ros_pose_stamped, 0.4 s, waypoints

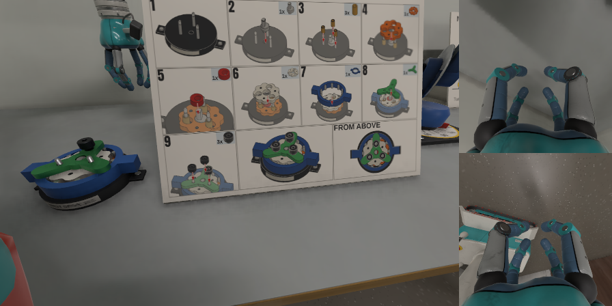R -155 -411 451, -1 0 -100, -89 45 1, 30, tips 0 -22 123, 21 0 123, 0 22 123, -21 0 123. L 386 501 922, -1 0 -100, -81 -59 1, 41, tips 0 27 123, 27 0 123, 0 -27 123, -27 0 123. Base. Head 34 34. Camera 149 50 1016, 68 47 -57, 56 -83 0
right_pose: {position: {x: -0.1548, y: -0.4114, z: 0.4509}, orientation: {x: 0.526, y: -0.850, z: -0.004, w: 0.006}}
right_gripper: {position: 0.0300}
right_thumb: {thumb_x: 0.0000, thumb_y: -0.0219, thumb_z: 0.1233}
right_index: {index_x: 0.0211, index_y: 0.0000, index_z: 0.1229}
right_middle: {middle_x: 0.0000, middle_y: 0.0215, middle_z: 0.1230}
right_ring: {ring_x: -0.0211, ring_y: 0.0000, ring_z: 0.1229}
left_pose: {position: {x: 0.3855, y: 0.5009, z: 0.9224}, orientation: {x: 0.892, y: -0.452, z: -0.002, w: 0.002}}
left_gripper: {position: 0.0407}
left_thumb: {thumb_x: 0.0000, thumb_y: 0.0273, thumb_z: 0.1229}
left_index: {index_x: 0.0268, index_y: 0.0000, index_z: 0.1233}
left_middle: {middle_x: 0.0000, middle_y: -0.0268, middle_z: 0.1233}
left_ring: {ring_x: -0.0274, ring_y: 0.0000, ring_z: 0.1231}
base: {forward: 0.0000, left: 0.0000, turn_left: 0.000}
head: {pan: 0.600, tilt: 0.601}

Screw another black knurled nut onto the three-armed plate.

right_pose: {position: {x: -0.1548, y: -0.4114, z: 0.4510}, orientation: {x: 0.526, y: -0.850, z: -0.004, w: 0.007}}
right_thumb: {thumb_x: 0.0000, thumb_y: -0.0220, thumb_z: 0.1233}
right_index: {index_x: 0.0214, index_y: 0.0000, index_z: 0.1233}
right_middle: {middle_x: 0.0000, middle_y: 0.0214, middle_z: 0.1237}
right_ring: {ring_x: -0.0214, ring_y: 0.0000, ring_z: 0.1233}
left_pose: {position: {x: 0.4437, y: 0.5282, z: 0.9209}, orientation: {x: 0.988, y: -0.152, z: -0.003, w: 0.001}}
left_gripper: {position: 0.0406}
left_thumb: {thumb_x: 0.0000, thumb_y: 0.0271, thumb_z: 0.1236}
left_index: {index_x: 0.0270, index_y: 0.0000, index_z: 0.1232}
left_middle: {middle_x: 0.0000, middle_y: -0.0269, middle_z: 0.1232}
left_ring: {ring_x: -0.0270, ring_y: 0.0000, ring_z: 0.1231}
head: {pan: 0.598, tilt: 0.601}
